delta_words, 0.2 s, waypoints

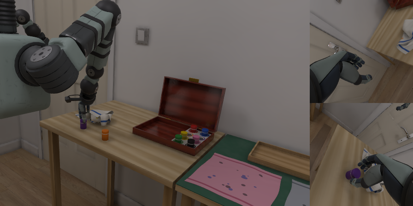R -291 422 1038, 1 100 0, -40 0 92, 40, tips 13 12 105, 20 66 106, 5 65 105, -8 34 55. L -500 240 1285, 0 100 0, -76 0 -66, 36, tips 13 -15 104, 18 -64 106, 4 -64 105, -10 -64 102. Base. Camera 470, 2 30 95, 100 -8 0

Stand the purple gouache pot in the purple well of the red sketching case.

R down 1 tipaway 0t500500500i500501500m500500500r500500500 L right 0 close 1t500500500i500500500m500500500r500500500
